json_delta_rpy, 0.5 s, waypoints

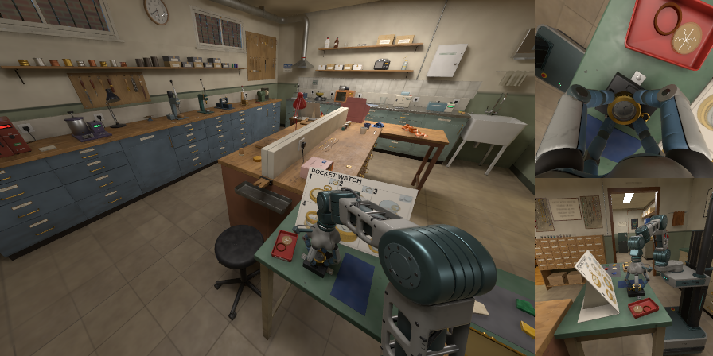R 463 329 54, 0 0 -100, 99 -15 0, 50, tips 0 -34 157, 35 0 157, 0 35 157, -34 0 157. Base. Camera 11 219 658, 67 53 -52, 62 -78 0

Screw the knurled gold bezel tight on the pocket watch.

{"arm": {"position": {"x": -0.6, "y": -0.6, "z": -0.3}, "rotation": {"roll": 0.3, "pitch": 0.0, "yaw": -59.9}, "grip": 0.22, "thumb": {"thumb_x": 0.0, "thumb_y": 7.2, "thumb_z": -2.3}, "index": {"index_x": -12.3, "index_y": 0.0, "index_z": -4.4}, "middle": {"middle_x": 0.0, "middle_y": -11.2, "middle_z": -3.5}, "ring": {"ring_x": 11.2, "ring_y": 0.0, "ring_z": -3.9}}}
